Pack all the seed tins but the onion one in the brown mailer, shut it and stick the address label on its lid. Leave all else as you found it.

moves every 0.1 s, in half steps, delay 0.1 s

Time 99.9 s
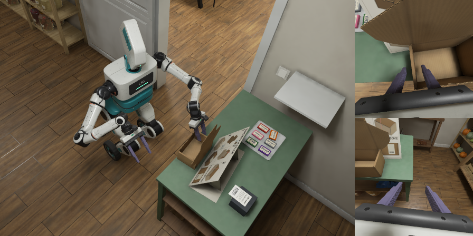C553 R475884458549571449428500430080e381880484 L567902510531593478443500418060e553866594

hold
L500496500
L500472500
L502444505
L511434531500498500500e519452521
L520442560500496500500e539444557
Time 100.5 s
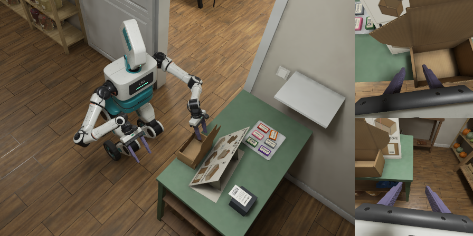C553 R475884458549571449428500430080e381880484 L567894511531593478443500418060e555859595

L530470584500494500500e547456580
L533498596500494500500e546476597
L536510602502494501500e537486604
L535512603502494501500
L535512603502494501500
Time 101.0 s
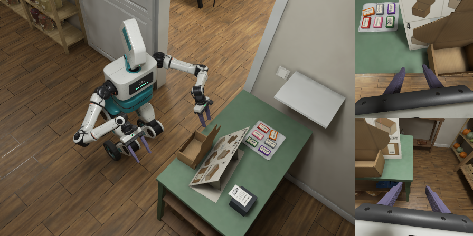C553 R475884458549571449428500430080e380880484 L576889535533592480447500415060e566853621

L535512603502494501500
L535512603500494500500
L536510602500494500500
L536510602502494501500
L534510601502492501500
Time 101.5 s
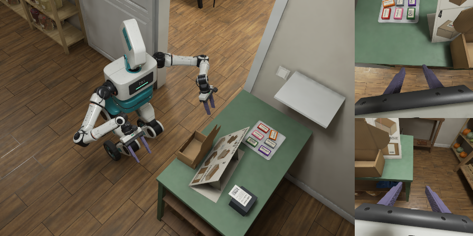C553 R475884458549571449428500430080e380880484 L585892563534592481452499412060e567856649

L534512601
L534510601500494500500
L536510602500492500500
L536510602502492501500
L536510602501494498500
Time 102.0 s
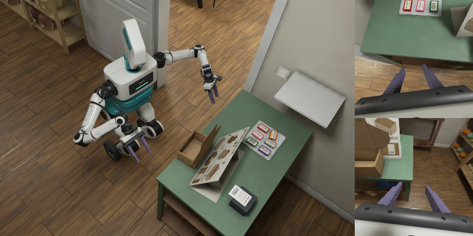C553 R475884458549571449428500430080e380880484 L596895594536592483459500409060e558855676

L534510601501494498500
L534510601500494500500
L535508599500494500500
L535508599500494500500
L531508591500494500500
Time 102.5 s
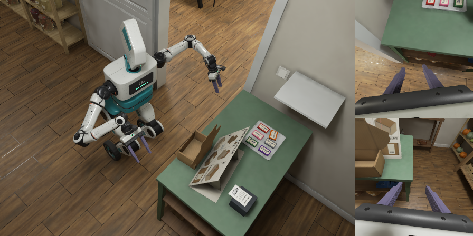C553 R475884458549571449428500430080e381880484 L605897619537591485463500407060e542850695

L525508571501494498500e464494530
L516506550
L509502525
L503500508
hold
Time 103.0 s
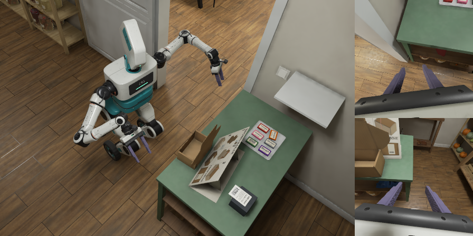C553 R475884458549571449428500430080e381880484 L610899633538591486466500406060e536848700

hold
B503500499
B510500494
B522500488
B533499482
